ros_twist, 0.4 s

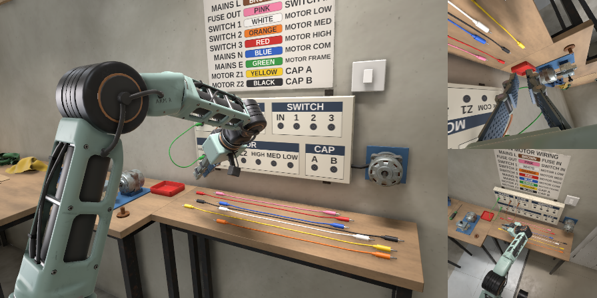R 584 132 146, 28 72 -64, -93 36 0, 18. Base. Camera -86 -352 412, 83 50 -23, 50 -86 -6

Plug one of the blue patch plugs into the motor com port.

twist: {linear: {x: 0.127, y: -0.059, z: -0.119}, angular: {x: 0.00, y: 0.00, z: 0.70}}
gripper: {position: 0.018}
cmd_vel: {linear: {x: 0.000, y: 0.000}, angular: {z: 0.000}}
